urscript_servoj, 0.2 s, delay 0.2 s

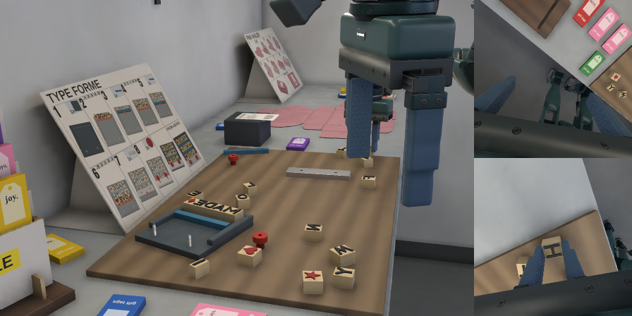R joints 111 122 -112 99 -102 88 98, 187 -627 42, -1 0 -100, -87 49 0, 27. L joints -21 125 41 118 126 -87 56, 353 269 289, 0 0 -100, 18 -98 0, 110. Torso joints 370. Base. Camera 454 699 430, 5 -95 -30, -100 -4 -3
servoj([1.9381, 2.1247, -1.9573, 1.7217, -1.7737, 1.5354, 1.7187]) # right
rq_move(193) # right
servoj([-0.3666, 2.1858, 0.7231, 2.0536, 2.2002, -1.5266, 0.9805]) # left
rq_move(0) # left
set_torso([0.370])
set_base([0.000, 0.000, 0.0000])

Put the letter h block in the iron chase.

servoj([1.9117, 2.0688, -1.8344, 1.8289, -1.7211, 1.6497, 1.7546]) # right
rq_move(214) # right
servoj([-0.3662, 2.1862, 0.7238, 2.0519, 2.2013, -1.5280, 0.9796]) # left
